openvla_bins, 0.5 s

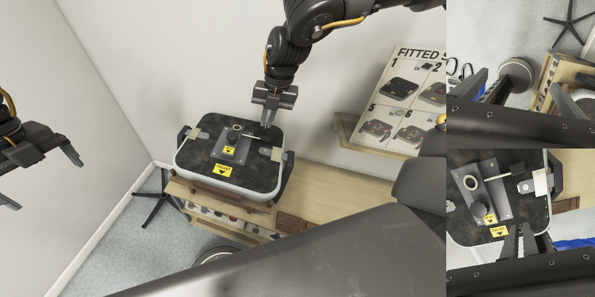R 139 -84 478, 0 65 76, 94 25 -21, 10. L -387 71 330, -9 74 66, 34 -60 72, 110. Base. Head -15 50. Camera 752, 0 -64 -77

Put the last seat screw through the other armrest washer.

50 111 179 128 128 128 0 128 128 128 128 128 128 255 128 128 128 128 128
